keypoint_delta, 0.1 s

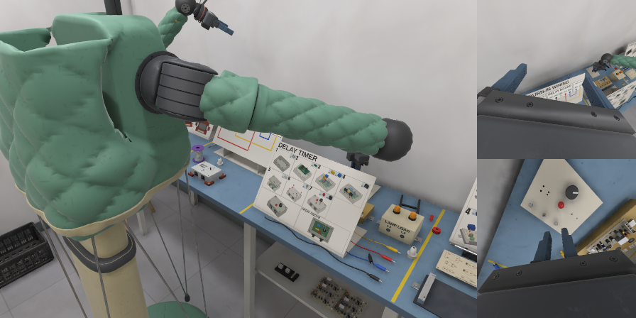R 517 764 1214, 0 100 0, 13 0 -99, 21. L -50 184 1526, 83 51 25, 23 9 -97, 110. Base. Camera 840, 0 49 87, 100 1 0

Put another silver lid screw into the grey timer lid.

R500503500 L500500500500500500500500500 B500500500
